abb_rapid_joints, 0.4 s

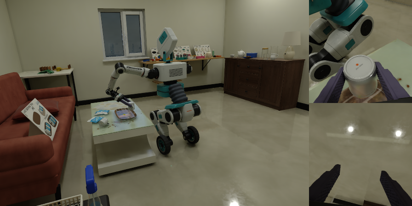R joints 85 44 -97 87 -100 115 -28, 422 -378 137, -35 -49 -80, 91 -37 -17, 90. L joints 0 109 -55 96 142 -89 20, 100 442 133, -53 -65 -55, -77 63 -1, 66. Torso joints 21. Base. Camera -1614 1156 685, 83 -48 -28, -51 -86 -5
T_ROB_R: MoveAbsJ [85.1,43.9,-97.5,87.2,-100.0,115.1,-28.3], vmax, fine, tool0;
T_ROB_R: g_MoveTo 90.0;
T_ROB_L: MoveAbsJ [0.2,108.8,-54.6,95.6,142.5,-88.7,19.6], vmax, fine, tool0;
T_ROB_L: g_MoveTo 65.7;
Set_torso [20.9];
Set_base [0.0,0.0,0.0];

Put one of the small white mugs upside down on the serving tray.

T_ROB_L: MoveAbsJ [-0.8,95.9,-47.9,71.0,133.0,-102.5,13.5], vmax, fine, tool0;
T_ROB_L: g_MoveTo 55.8;
Set_base [-0.1,0.0,0.0];
